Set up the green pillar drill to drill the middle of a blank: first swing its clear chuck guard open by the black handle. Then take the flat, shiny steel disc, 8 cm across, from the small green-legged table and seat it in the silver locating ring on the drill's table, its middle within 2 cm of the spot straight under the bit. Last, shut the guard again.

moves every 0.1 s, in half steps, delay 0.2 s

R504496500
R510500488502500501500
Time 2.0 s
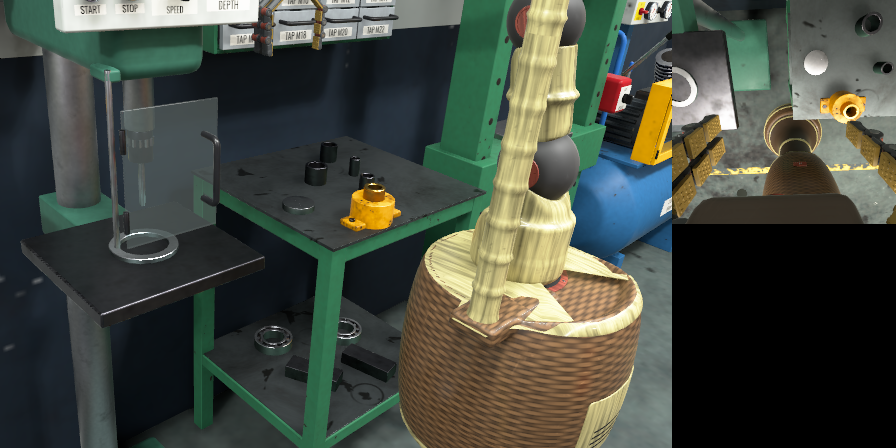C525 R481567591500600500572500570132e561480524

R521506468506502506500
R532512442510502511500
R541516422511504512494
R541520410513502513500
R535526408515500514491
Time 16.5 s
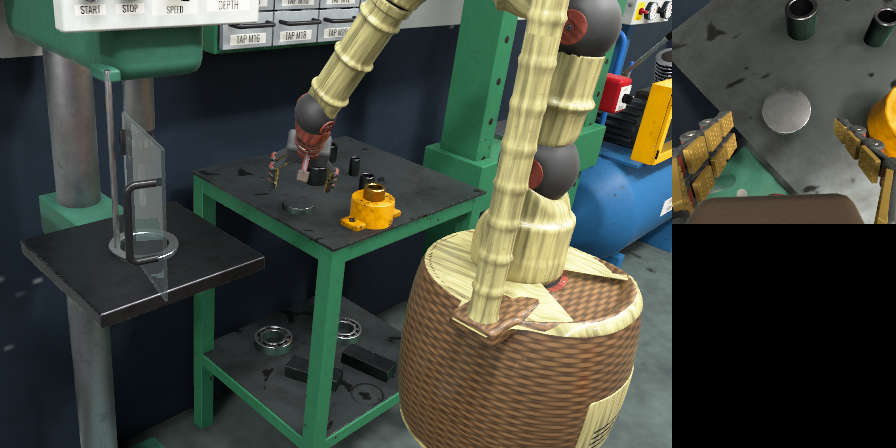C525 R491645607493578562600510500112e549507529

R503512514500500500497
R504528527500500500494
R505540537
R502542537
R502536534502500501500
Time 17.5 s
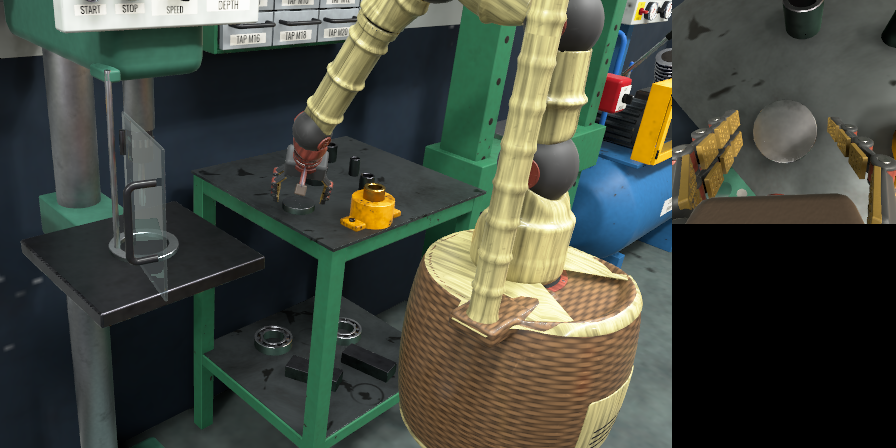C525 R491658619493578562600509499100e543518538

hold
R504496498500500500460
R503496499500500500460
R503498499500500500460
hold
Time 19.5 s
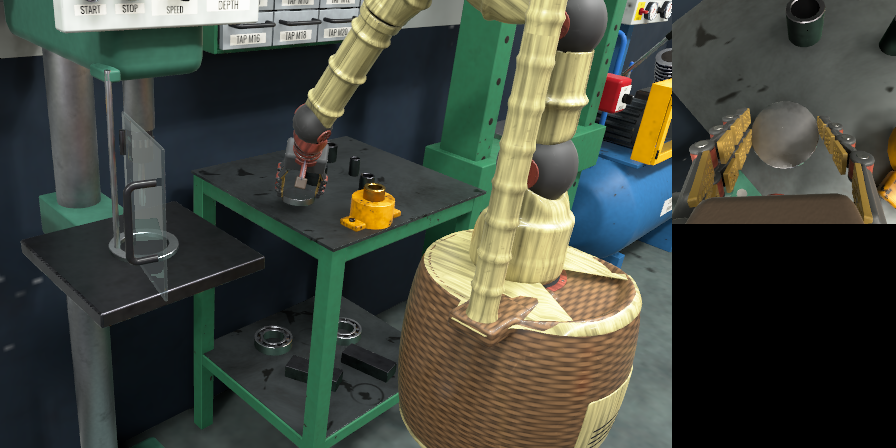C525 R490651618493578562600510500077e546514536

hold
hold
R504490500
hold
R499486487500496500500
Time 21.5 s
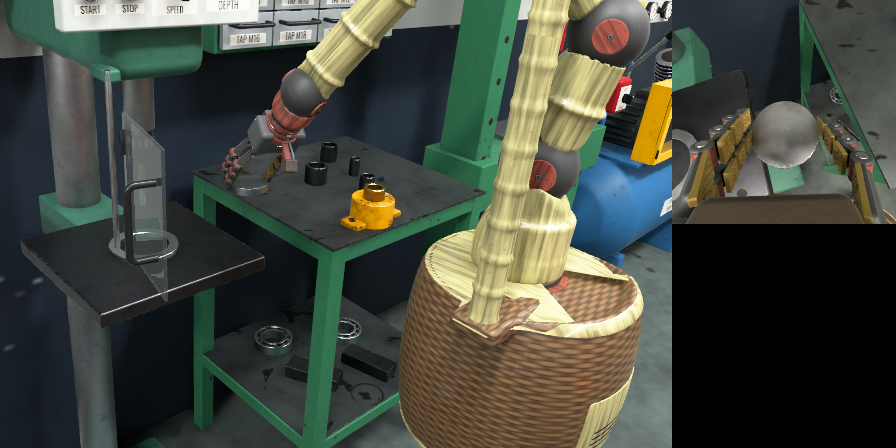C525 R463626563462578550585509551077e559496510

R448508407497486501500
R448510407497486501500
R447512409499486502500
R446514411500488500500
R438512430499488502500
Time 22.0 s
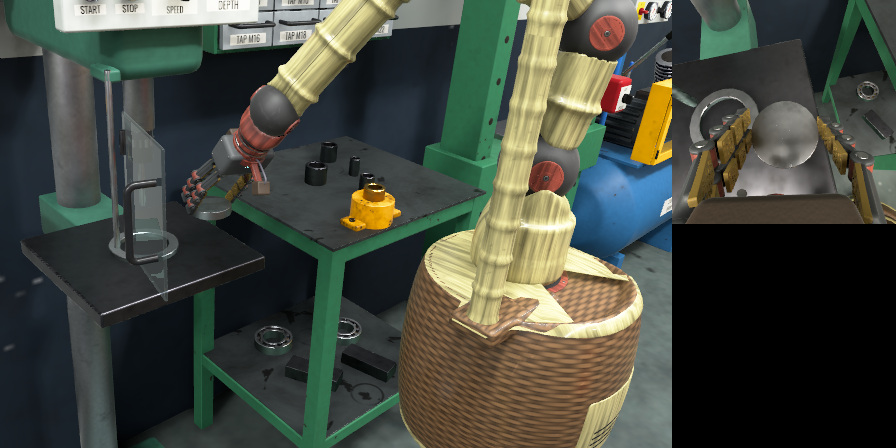C525 R448629538456578544578509562077e551499504

R426510464499490502500
R429508500
R442502520499496502500
R467496522
R491490513
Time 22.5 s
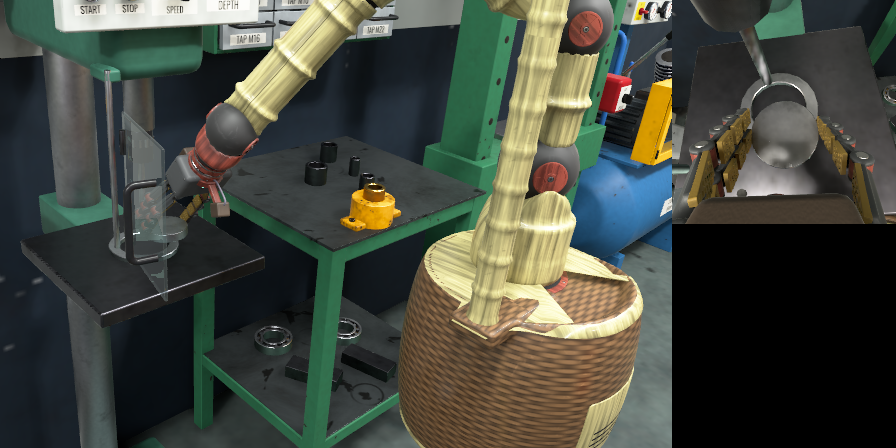C525 R430634525453578540573509568077e537505499

hold
Re469488499
hold
hold
Re474492500
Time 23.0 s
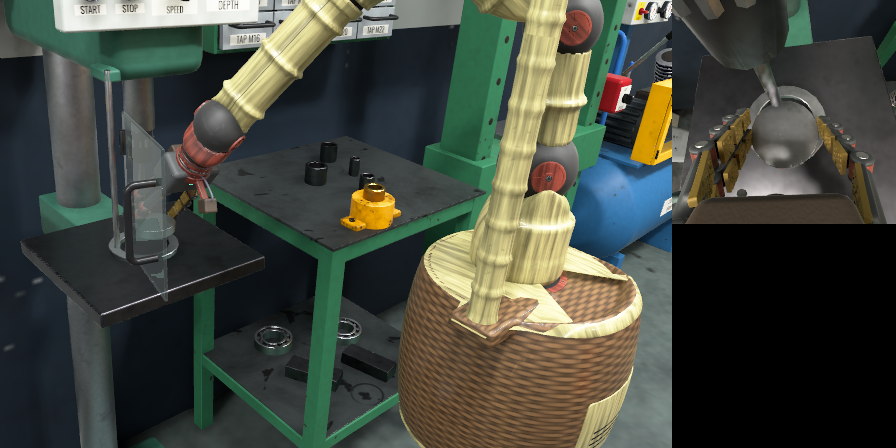C525 R426634527451578539571510569077e534506501

R504494500
hold
hold
hold
hold
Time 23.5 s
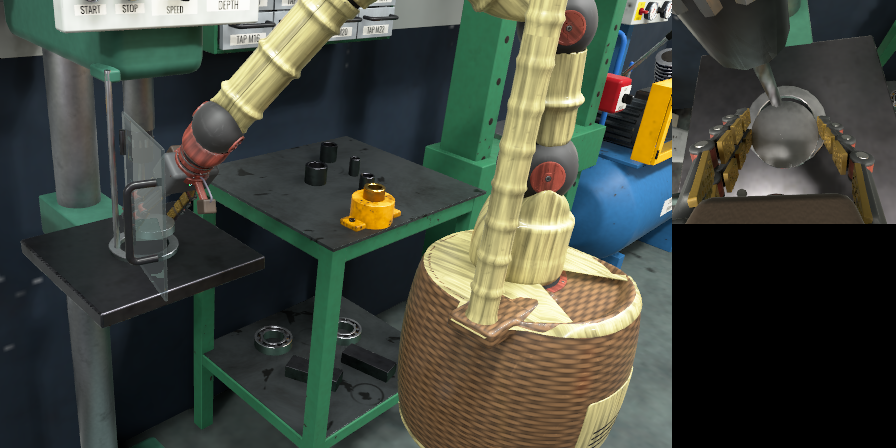C525 R425635528452578539572509569077e533506501

R505492496
hold
hold
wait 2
R495504508
R485514516
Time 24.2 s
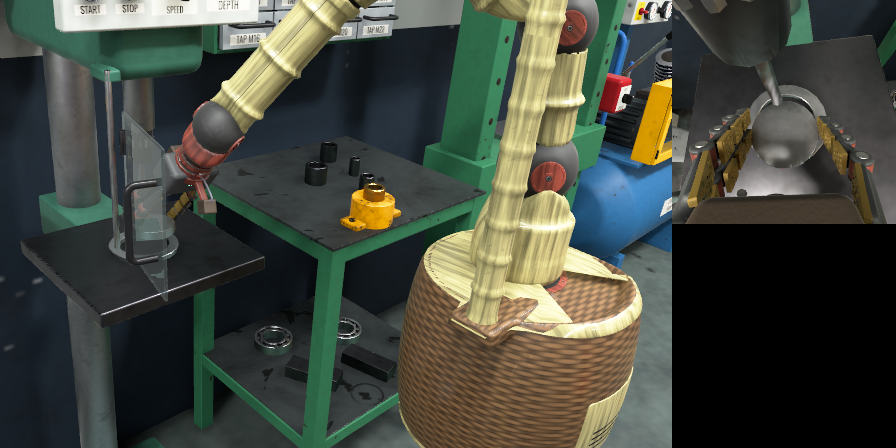C525 R426635527452578539572509569077e533505501

R480524520
R479524518
R491522511
R498516503
R504514500
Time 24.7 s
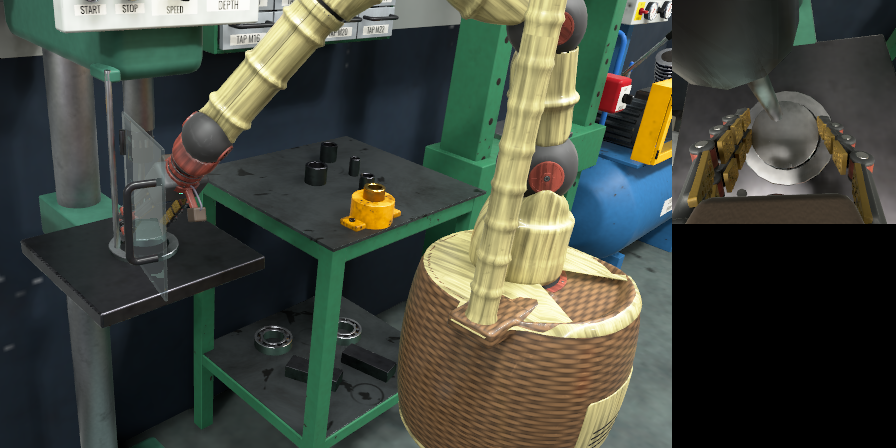C525 R420641531452578539572509569077e528510502

R503510499
R504506500
R502500501500500500519
hold
hold
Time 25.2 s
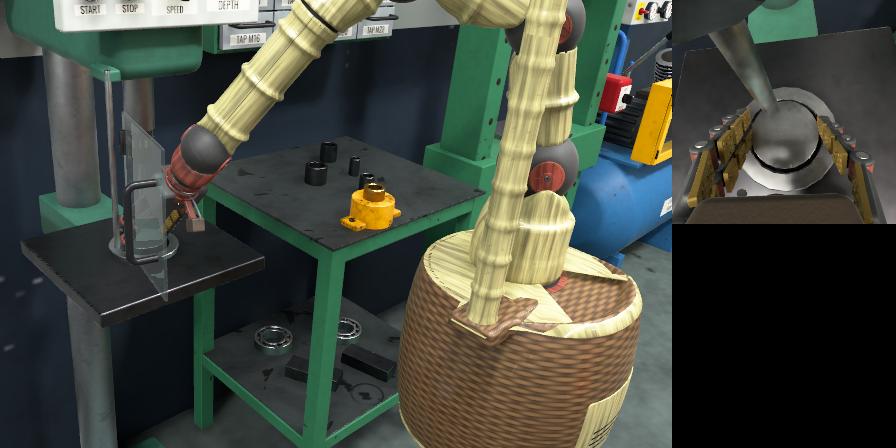C525 R420646532452578540572509569077e525514503

hold
hold
hold
hold
hold
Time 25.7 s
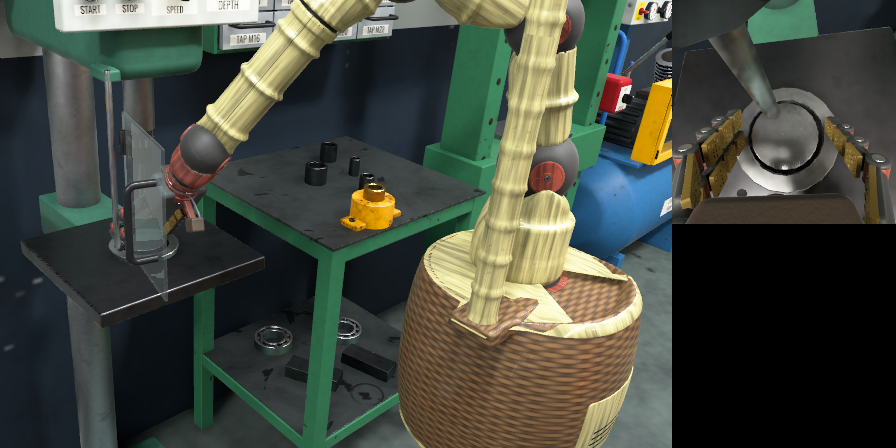C525 R420646532452578539572509569096e525514503

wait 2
R515474491
R533452478
R558442461
R584452454498500499500
R600464462496502495500
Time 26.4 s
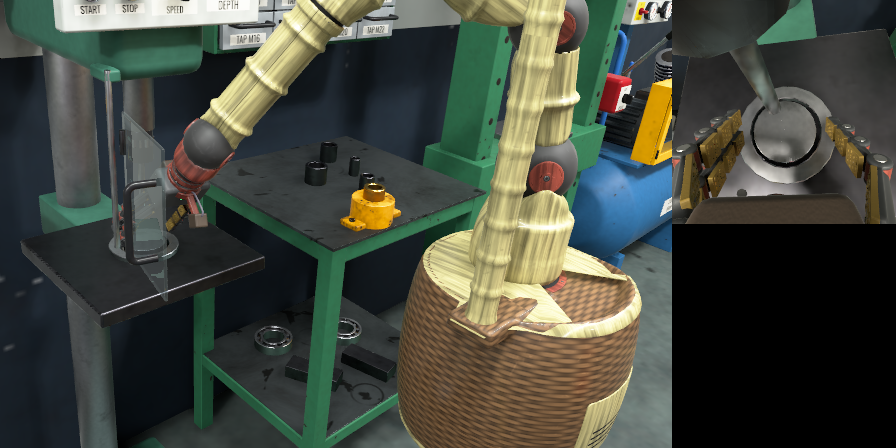C525 R422641530452578539571509569096e529511502

R609474478494502491500
R614482485490502489500
R615484484490502489500
R613482475490504489500
R613480465490508486500
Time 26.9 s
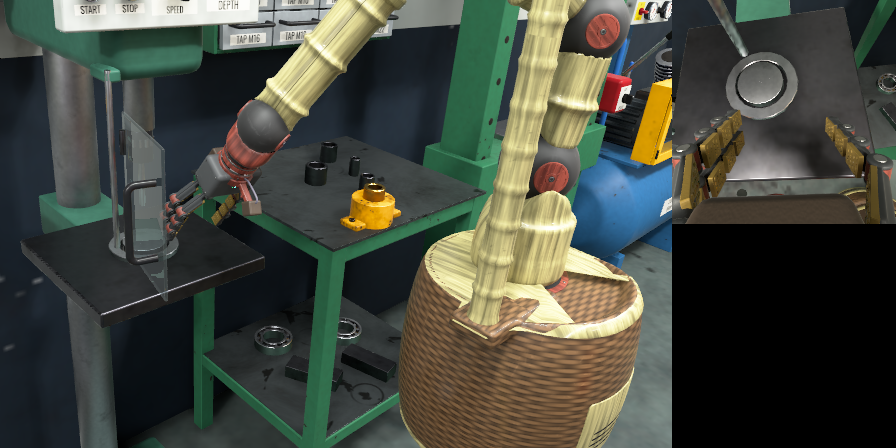C525 R448633521455581536572510569096e550498499

R605478451490512486500
R595476437490514486497
R577474421490516486500
R559472407490520486495
R538474396490522489500
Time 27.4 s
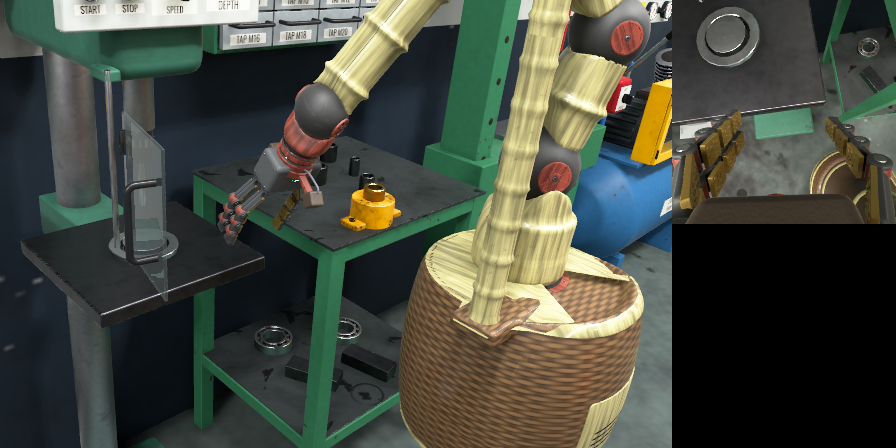C525 R475628510465588532578509562096e568488498

R518474390491524492496
R499474387493524493500
R486476389493524493500
R476478389494524494500
R468476391495524497493
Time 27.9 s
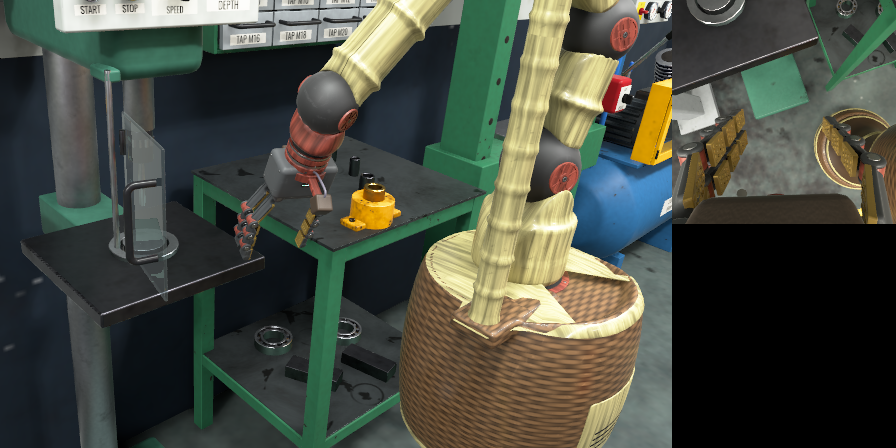C525 R483621483477592531589507545089e569485492

R460474396497526498500
R453474399497528498490
R443474407501530498500
R434472415503532499487
R422472429507534500500
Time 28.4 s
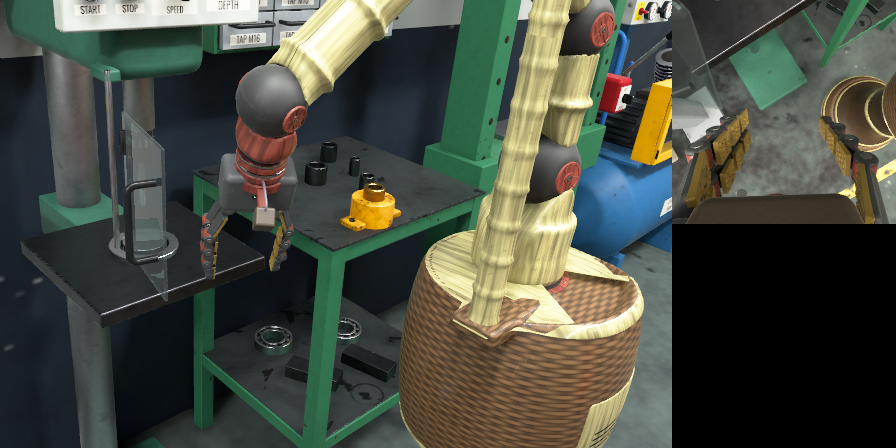C525 R473615455488594533597505523079e554490479

R413472447513534499481
R408474469515534498500
R403474488518532497482
R405476508519530496500
R412480519520528494485
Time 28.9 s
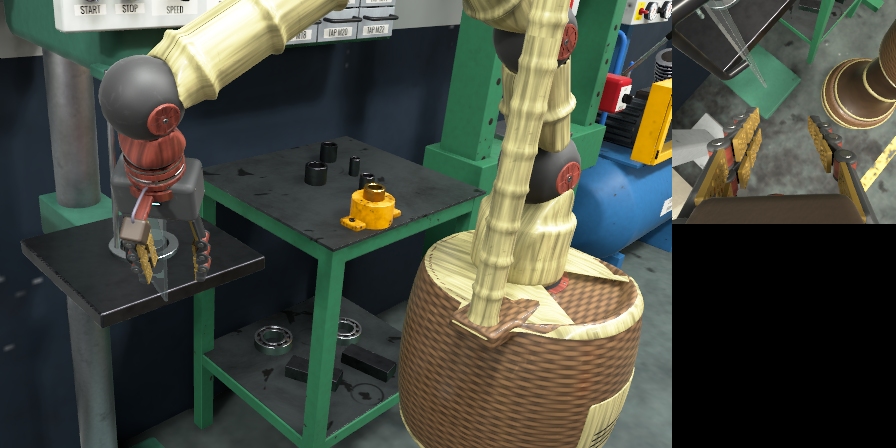C525 R451608438502590543600502492054e531504462

R426484526519524496500
R446488525517516496500
R474490519508508498500
R495494508
hold
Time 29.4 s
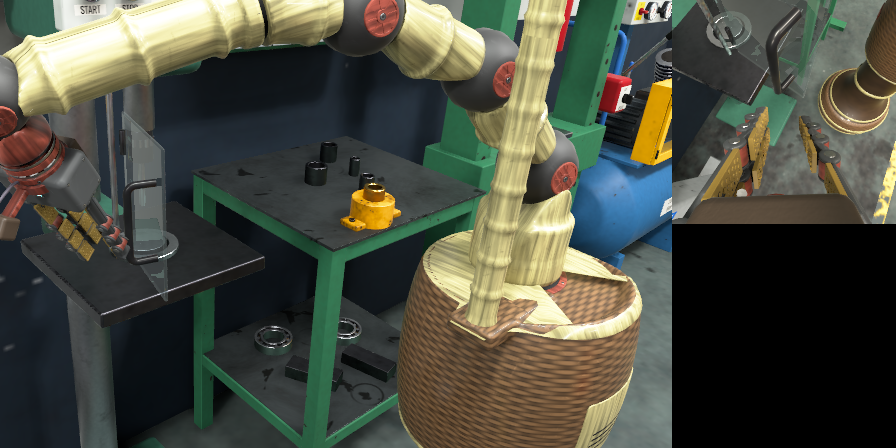C525 R429604442518582555595499469036e508527455

hold
R502498501502500501500
hold
R505500510
R514502530500498500500
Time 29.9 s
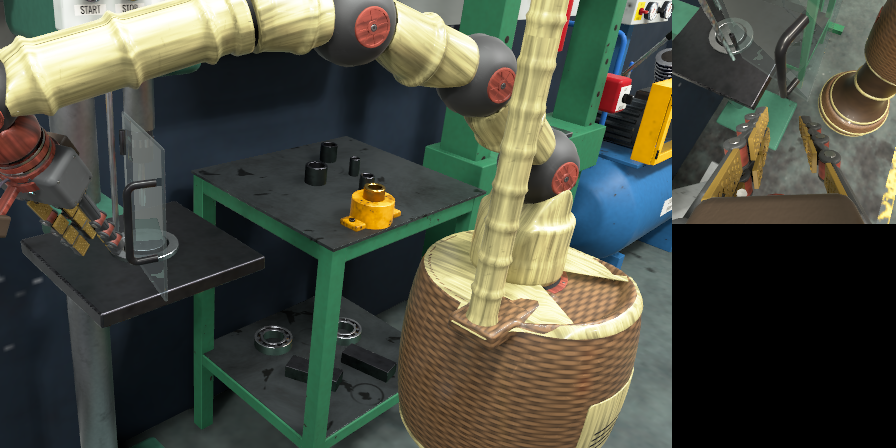C525 R428603443519581556595500468036e506529455

R521506549500496500500
R523508557
R520510553
R519510545
R514508533
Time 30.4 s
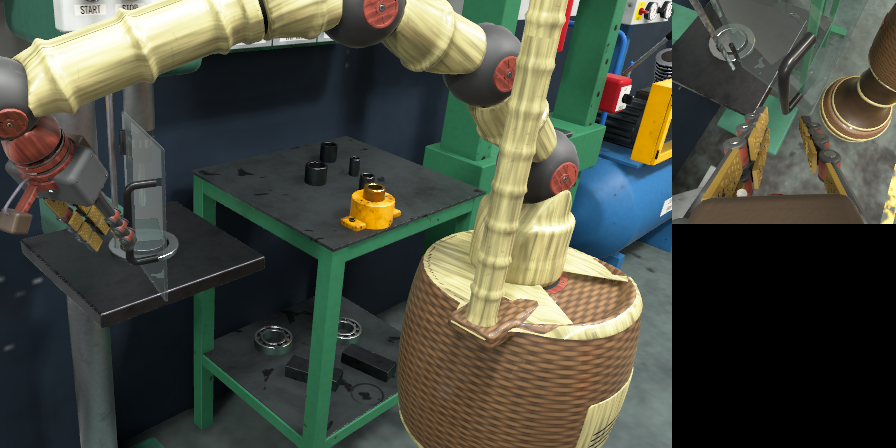C525 R431606452518581556595500469036e510522460

Re492490502
R505496503
Re490500494
R504496500500500500464
hold
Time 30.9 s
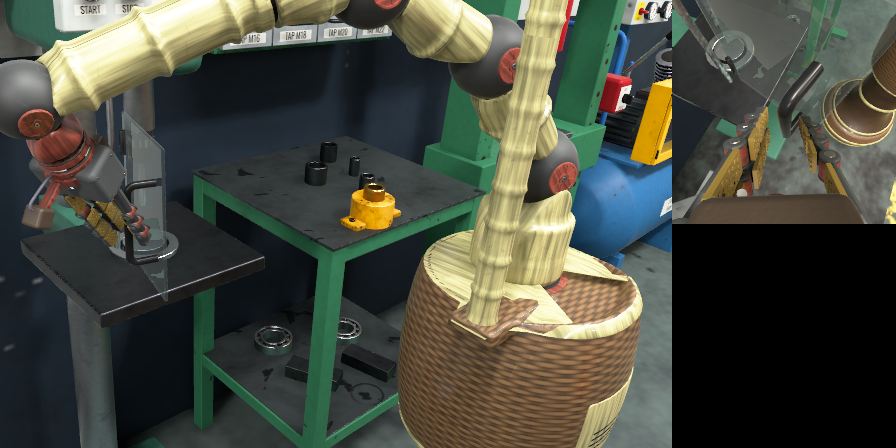C525 R433608459518581556595500469036e511518464

hold
hold
hold
hold
hold
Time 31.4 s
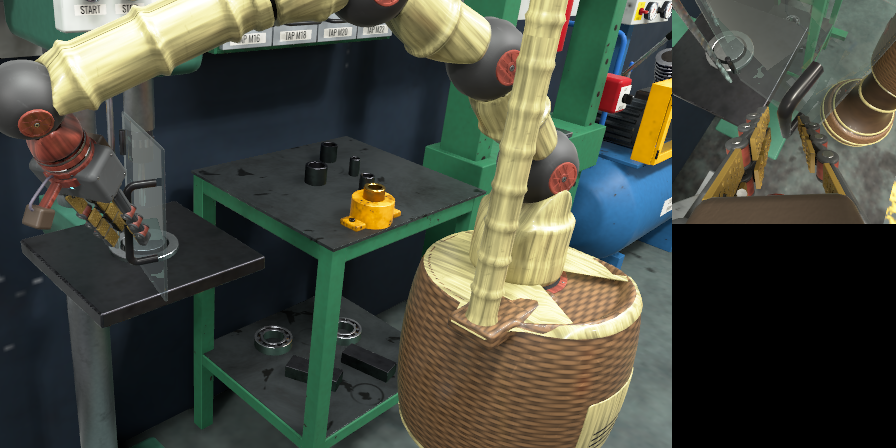C525 R433608459518581556595500469030e511518464

hold
hold
hold
hold
hold
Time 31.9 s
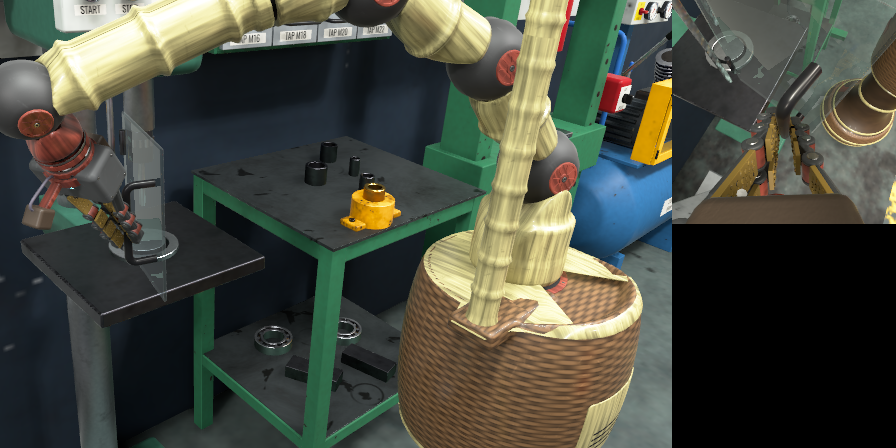C525 R433608459518581556595500469012e511518464

hold
hold
R517496506499490502500
R535496513499480502500
R554496523500472500500
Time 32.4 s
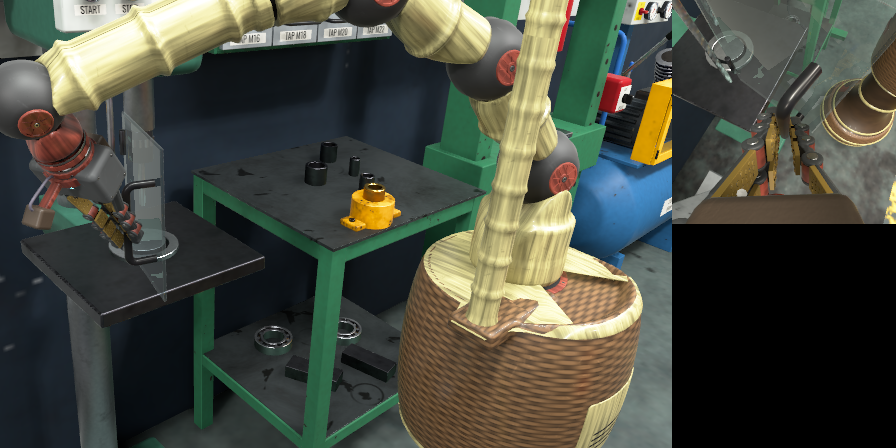C525 R433608459518581556595500469011e511518464

R562496530501468498500
R562496537501466498500
R558496542501466498500
R554496546501466498500
R549496550501466498500
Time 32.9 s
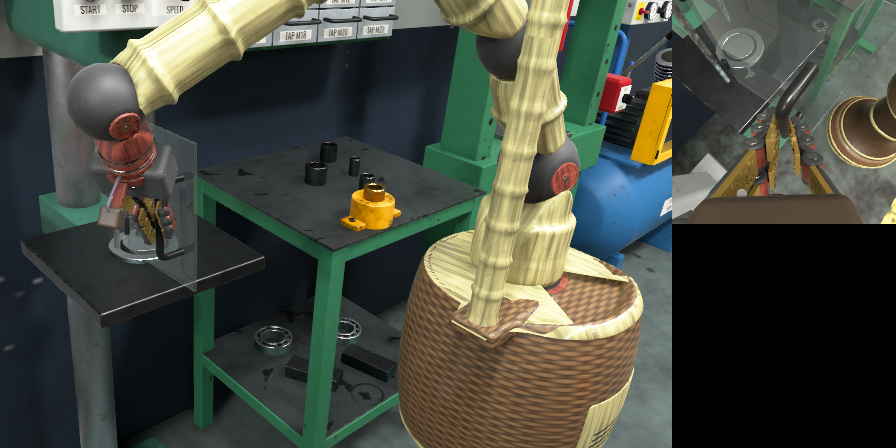C525 R445608465502581558600501496011e527503468

R545496555501468498500
R540496559501468498500
R534496562501466498500
R528496563501466498500
R523496564501466498500
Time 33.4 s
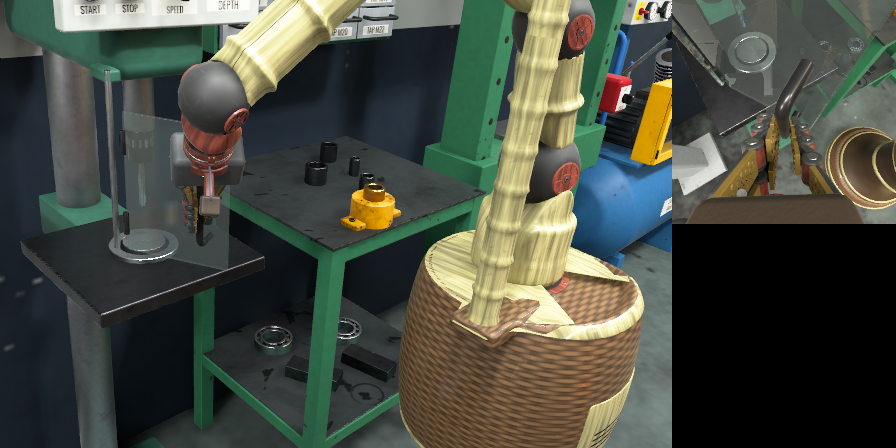C525 R457608478482581556595501530011e546491479

R517496566501466498500
R512496567501466498500
R505496567501468498500
R500496567501468498500
R495496563501470498500
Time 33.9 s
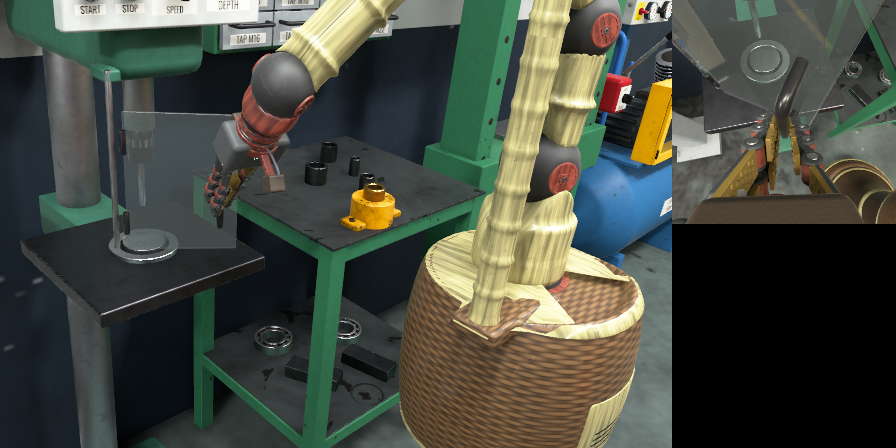C525 R461608495464581547579501561011e561484491

R493496552501476498500
R493496541501482498500
R493496533500484500500
R492496531500486500500
R492496528500488500500
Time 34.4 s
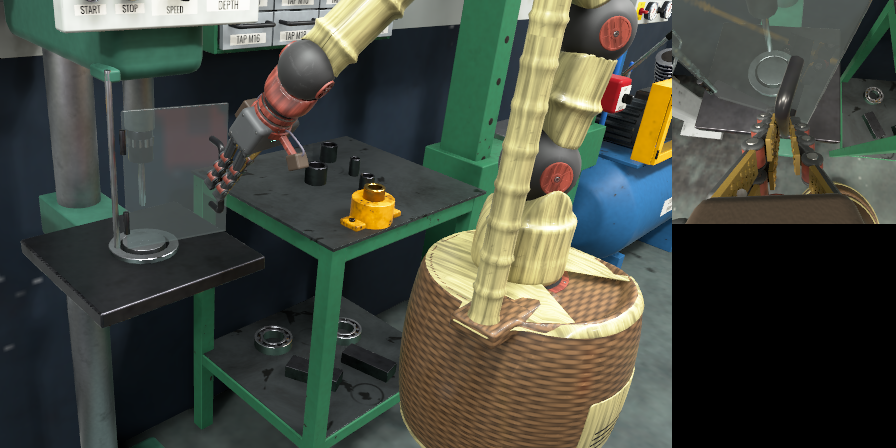C525 R459608509453581535560500580011e569482498

R494496525503490499500
R496496517
R501496506500500500500
hold
hold
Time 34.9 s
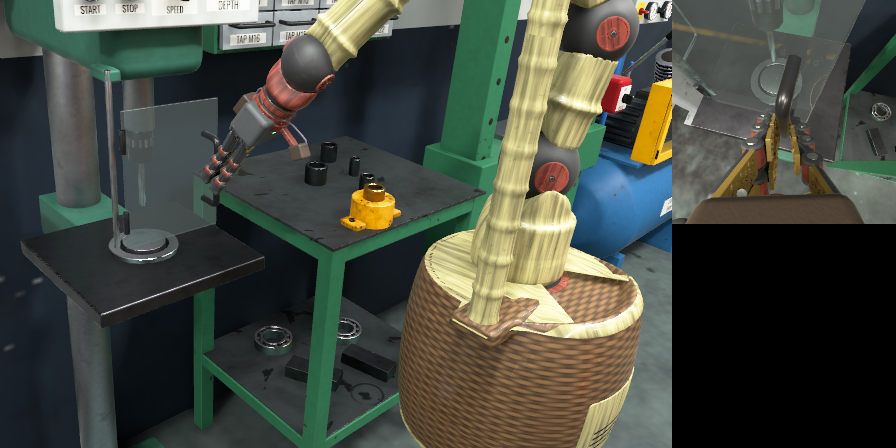C525 R457608515449581529549500587011e570482500

R503496502500502500533
hold
hold
hold
hold
hold
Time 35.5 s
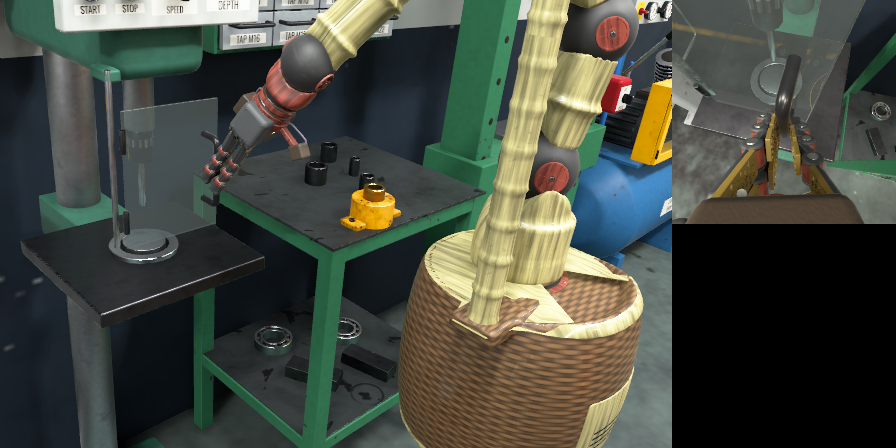C525 R457608516449581529550500587014e570482500

hold
R501496498
hold
hold
R507496500
